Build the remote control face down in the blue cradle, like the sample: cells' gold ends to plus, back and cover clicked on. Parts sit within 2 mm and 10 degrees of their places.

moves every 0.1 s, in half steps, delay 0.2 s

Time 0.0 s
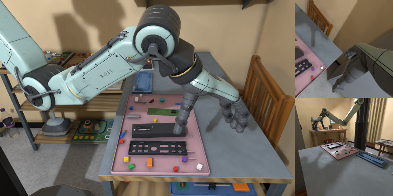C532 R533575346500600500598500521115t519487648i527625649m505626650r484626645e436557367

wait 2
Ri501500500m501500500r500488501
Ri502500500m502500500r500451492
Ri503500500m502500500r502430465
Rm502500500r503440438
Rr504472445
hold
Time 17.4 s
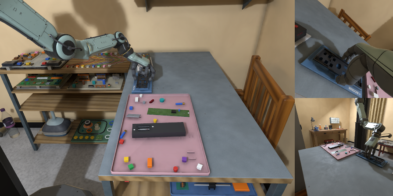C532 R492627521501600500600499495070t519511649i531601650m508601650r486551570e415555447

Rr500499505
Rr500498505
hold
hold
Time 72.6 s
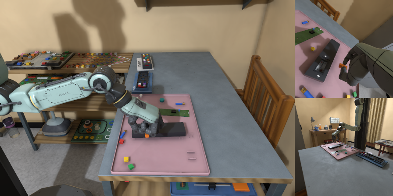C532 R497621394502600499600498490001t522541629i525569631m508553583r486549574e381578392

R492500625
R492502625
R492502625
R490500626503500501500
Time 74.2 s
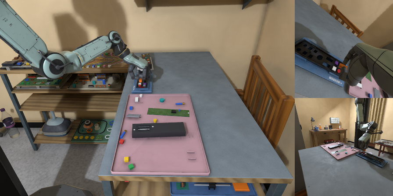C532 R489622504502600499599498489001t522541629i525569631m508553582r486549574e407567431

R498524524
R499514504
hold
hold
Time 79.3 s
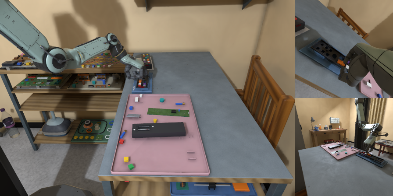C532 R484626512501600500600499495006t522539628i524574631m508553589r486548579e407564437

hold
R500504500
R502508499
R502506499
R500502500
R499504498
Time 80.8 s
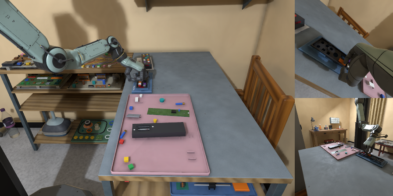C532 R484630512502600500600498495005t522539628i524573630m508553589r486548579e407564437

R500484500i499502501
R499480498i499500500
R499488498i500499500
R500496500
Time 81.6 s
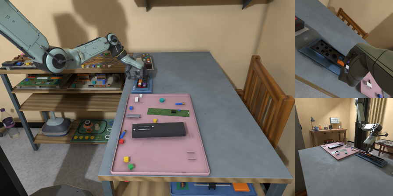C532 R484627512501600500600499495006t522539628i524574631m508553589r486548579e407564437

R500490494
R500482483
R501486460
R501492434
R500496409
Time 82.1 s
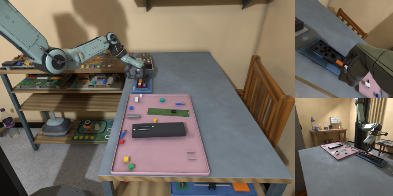C532 R484625511501600500600499495006t522539628i524574631m508553589r486548579e407565435

R501498394
R502502389500502500500
R501506392
R500514407
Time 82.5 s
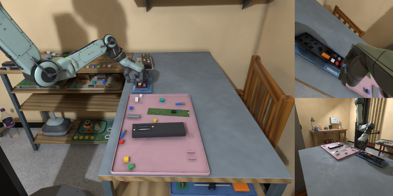C532 R485623492501600500600499495006t522539628i524574631m508553589r486548579e401572421

R501524428
R500526458
R500522481
R500512494
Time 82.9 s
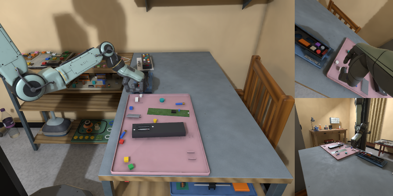C532 R485626472501600501600499494006t522539628i524574631m508553589r486548579e394576407

hold
hold
R502502499
R502508499499500498500
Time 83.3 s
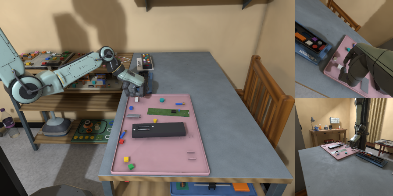C532 R485629469501600500600499494006t522539628i524574631m508553589r486548579e393576406

R500512500
R500514500
R499512498
R500510500
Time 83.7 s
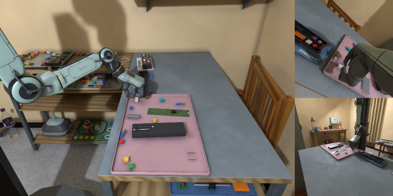C532 R485631469502600500600498494006t522539628i524574631m508553589r486548579e392577406

R500506500
R500502500t500501501i500498500
R500502500t500504500i500495500
Rt500504500
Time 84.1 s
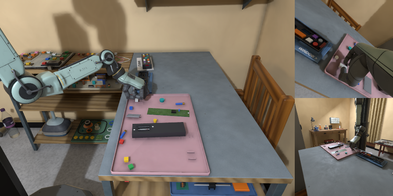C532 R485633469502600500600498494005t522539628i524574631m508553589r486548579e392577405

Rt500504500i501495500
Rt500499500i500499500
Rt500501499i500498498m500500499r500500499
R500500500m500500496r500500497
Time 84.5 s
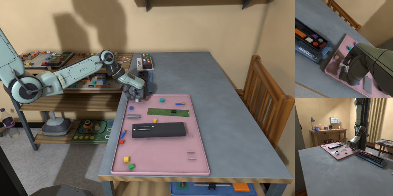C532 R485633469502600500600498494001t522541629i524570632m508553589r486548579e392577405

R500492500t501503499i501497499r500500496
R500482500m500500496
R501474508m500500497r500501497
R505468521500502500500i500497499
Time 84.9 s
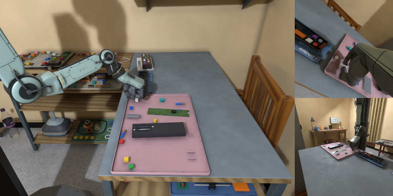C532 R485632469502600500600498494001t522541629i524570631m508553585r486548576e392577405

R512458549
R518454576
R523468598498502501500
R526488607501504502500
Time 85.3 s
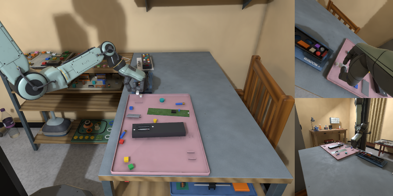C532 R487624477502600500600498493001t522541629i524569631m508553583r486549574e396575410

R525498610501504502500
R524502606
R520512590502502499500
R517524573
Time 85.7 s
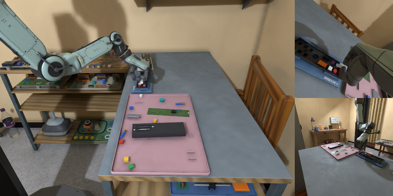C532 R492621500501600499600499490001t522541629i524569631m508553583r486549574e407568428

R511526545
R505522521
R500516506
hold
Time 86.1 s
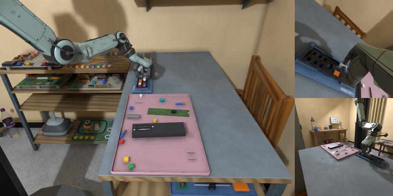C532 R495626514501600499599499489001t523541629i524569631m508553583r486549574e415558442

hold
R500502500500502500500
hold
hold
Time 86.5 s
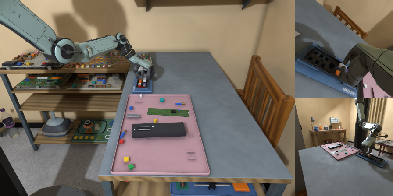C532 R495627514501600500599498489001t523541629i524569631m508553583r486549574e415557443

hold
R501500497504498499500
R501502496506498500500
R501506497
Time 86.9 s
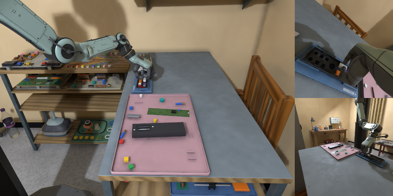C532 R495627514502600500599498489001t523541629i524569631m508553583r486549574e415557444

R500506500
R500506500
R500504500t500502499i501498499
Rt500501500i500499500
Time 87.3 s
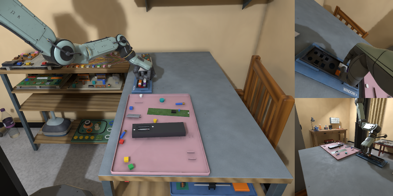C532 R495629514501600502599499489001t523541629i524569631m508553583r486549574e415558442

Rt500499500i500501500
hold
Rt500498500i500502500
Rt500497500i499504500m500500501r500500501
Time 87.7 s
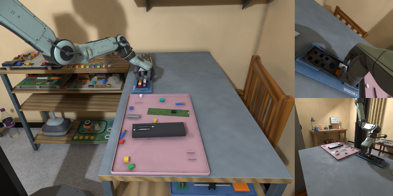C532 R495629514501600503599499489001t522540629i524570631m508553583r486549574e415558442

Ri499505500
Rt500499500
Ri499503500
Ri500502500
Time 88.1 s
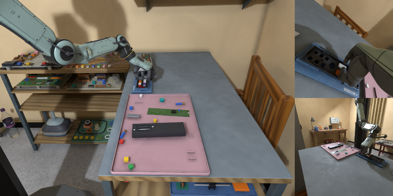C532 R495629514501600502599499489006t522538629i524574631m508553584r486549574e415558442

hold
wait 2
R503486490t500498500i499502500
R511472477500498500500t500495500i499505500m500500503r500499503
R524472447500492500500t500496500i500503500m500500504r500499504
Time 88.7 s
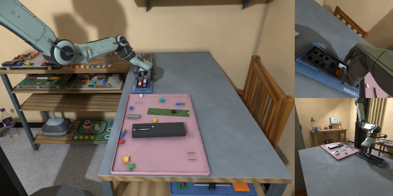C532 R495629514501600502599499490008t522538629i524576631m508553584r486549574e415558442

R536478420498486501500m500500504
R543488398498484501500m500500503r500500502
R549496390498484501500
R550502388497482499500r500500501
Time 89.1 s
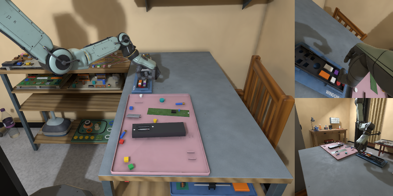C532 R500624503501600502600499495013t522534629i523580631m508553588r486548578e414563433

R548504388497482499500
R544514400497484499500
R535524418499488498500
R522528448499494498500
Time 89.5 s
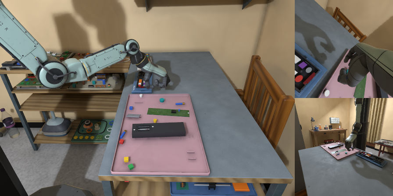C532 R512624476501600501599499510013t522533629i523580631m508553589r486548579e413569418

R511524475
R504512494500498500500
hold
R500500500
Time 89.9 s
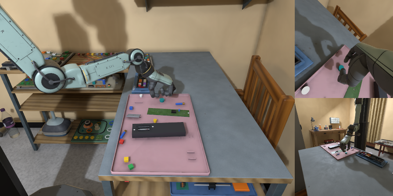C532 R517629466502600501599498515013t522533629i523580631m508553589r486548579e413570413

hold
hold
R500504500
R500508500
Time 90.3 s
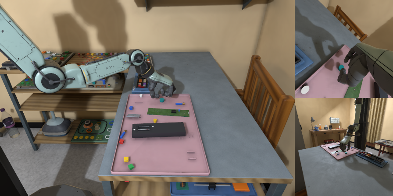C532 R517629466501600501599498516013t522533629i523580631m508553589r486548579e413570412

R502510499
R502512499
R500512500
R500510500
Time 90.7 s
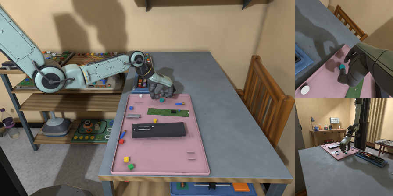C532 R517631466502600501599498516013t522533629i523580631m508553589r486548579e413570412

R500506500
R500504500t500502500i500498500
Rt500505500i500494500
hold
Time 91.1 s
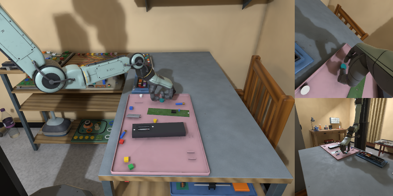C532 R517633466502600501599498516013t522534629i523580631m508553589r486548579e413570413

Ri501494500
Rt500497499i500499499
Rt500499498i500497498m500500498r500500499
R500498500i500498498m500500496r500500497
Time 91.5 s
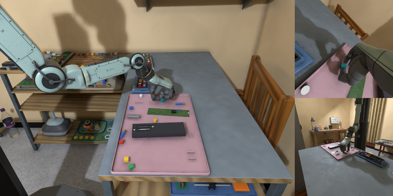C532 R517633466502600501599498516008t522537630i524575632m508553589r486548579e413570413

R498484505t500502499i500498499r500500496
R493466517500496500500m500500496
R483450544500488500500m500500497r500501497
R472444571500482500500
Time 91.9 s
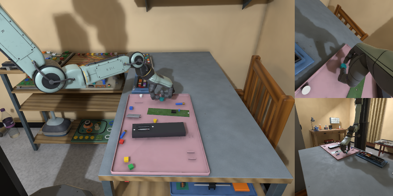C532 R517631467502600501599498516008t522536628i524574630m508553586r486549576e413570413

R460460594500476500500
R455482609498472501500
R454494613498470501500
R455498615500470500500
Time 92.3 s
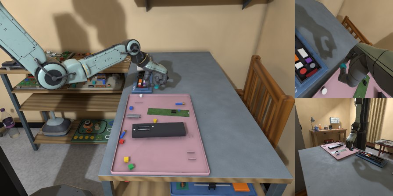C532 R509621484502600500595498531008t522536628i524574630m508553583r486550574e413570417

R452502614503472501500
R454504611503472501500
R460514598503474501500
R468526579503480501500
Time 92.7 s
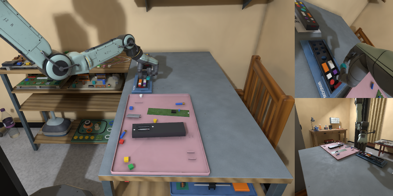C532 R499621509502600500586499551008t522536628i524574630m508553583r486550574e414566427

R481530549502488499500
R491526522502494499500
R496514506
hold
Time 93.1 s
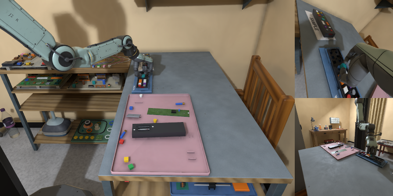C532 R493626524502600500579499562008t522536628i524574630m508553583r486550574e416561436

hold
hold
hold
R502502499
R501504497502500499500
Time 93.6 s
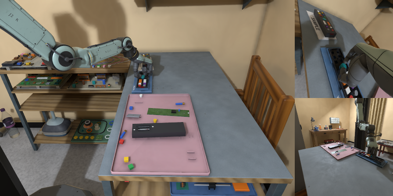C532 R493627524501600501578498562008t522536628i524574630m508553583r486550574e416561436

R502506499
R500508500
R500506500
Rt500501500
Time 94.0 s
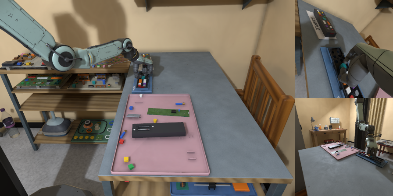C532 R493629524502600502578497562008t522536628i524574630m508553583r486550574e416561435

R500502500t500501500i500499500
Rt500499500i500501500
hold
Rt500498500i500502500
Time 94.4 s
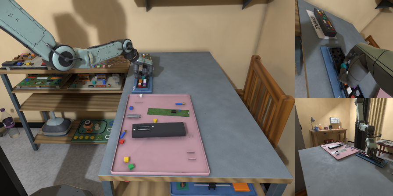C532 R493629524502600502578497562008t522536629i524574631m508553583r486550574e416561436

Rt500497500i499504500m500500503r500499502
Rt500498500m500500505r500499504
Rm500500505r500499505
Ri500501500
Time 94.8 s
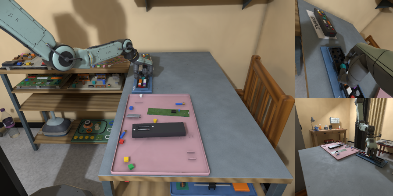C532 R493629524502600502578497562012t522533628i523577631m508553585r486549575e416561436

Rm500500502
Rr500500501
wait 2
R499484490t500503500i500496500
R497470473t500505500i500495500
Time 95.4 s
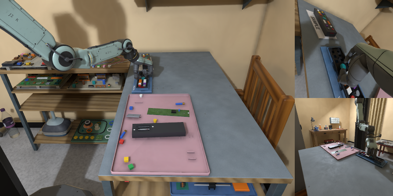C532 R493629524502600502578497562013t522533628i523579631m508552589r486548579e416561436

R498470444500502500500
R495478413500504500500t500503500i500498500
R494488390500504500500t500499499i500499499
R493498380498504501500t500499499i500498499m500500497r500500497
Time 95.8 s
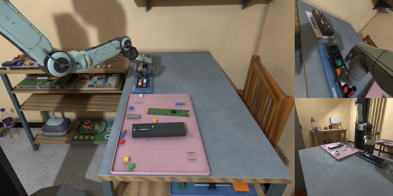C532 R493624516502600502579497561007t522537629i524574631m508552589r486548579e413565430

R491502376498504501500t500499500i500500499m499500500r501500500
R493502375498506501500i500499500
R493502375499506503500t500501500i500499500m500500499r500500499
R493502375499504503500t500502501i500501501m500500501r500500501
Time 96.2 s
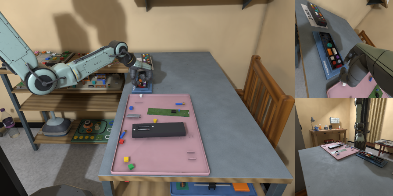C532 R491623489503600502581497559007t522537628i524573630m508552588r487548578e403573413

R493502375498504501500
R492502374498506501500
R492502374498506501500
R493502375498506501500
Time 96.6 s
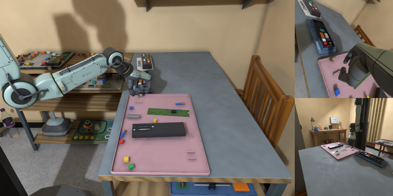C532 R489623462502600502583497556005t522539629i524574631m508552589r487548580e393577400

R493502375
R493502375498504501500
R493502375498506501500
R493500375496506501500
